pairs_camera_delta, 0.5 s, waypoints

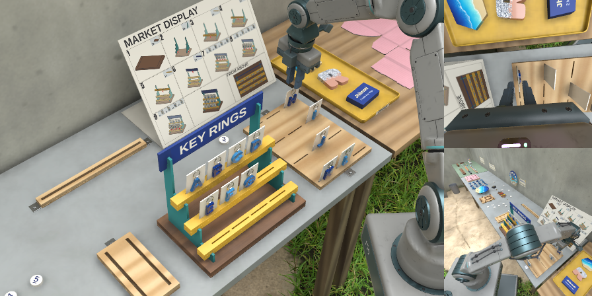R 194 -179 1577, -3 67 74, 66 57 -49, 18. Base. Camera 1895, 0 -70 -71

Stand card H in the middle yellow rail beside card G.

position x=-1 y=+22 z=+24 rotation rx=-0.5 ry=+0.3 rz=-0.1 | base forward=+0 left=+0 turn_left=+0.0
